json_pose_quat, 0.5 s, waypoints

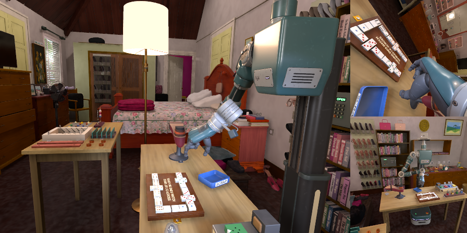R 303 -88 931, 5 -40 -92, 99 14 0, 42, tips 15 7 124, 15 86 126, 6 44 74, -10 40 66, -21 39 59. Base. Camera 411 699 1217, -2 -99 -17, -100 2 3
{"arm": {"position": [0.303, -0.088, 0.931], "rotation": [0.152, 0.643, 0.738, -0.136], "gripper": 0.042, "thumb": [0.015, 0.007, 0.124], "index": [0.015, 0.086, 0.126], "middle": [0.006, 0.044, 0.074], "ring": [-0.010, 0.040, 0.066], "little": [-0.021, 0.039, 0.059]}, "base": [0.000, 0.000, 0.000]}

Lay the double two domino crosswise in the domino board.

{"done": true}
